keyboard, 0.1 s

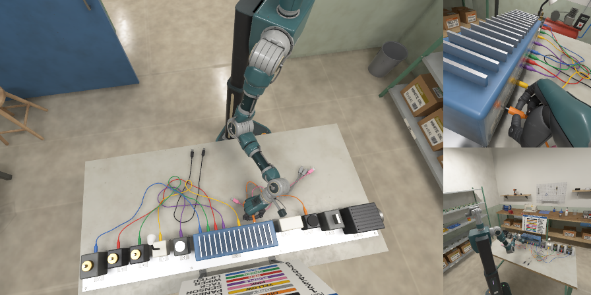R 153 1106 110, 8 92 -38, -98 0 -19, 1, tips 18 35 106, 18 56 108, 7 45 62, -10 43 56, -22 42 51. Base. Camera 1142, 1 92 39, 100 -1 0

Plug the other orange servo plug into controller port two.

> s1 e1 x1
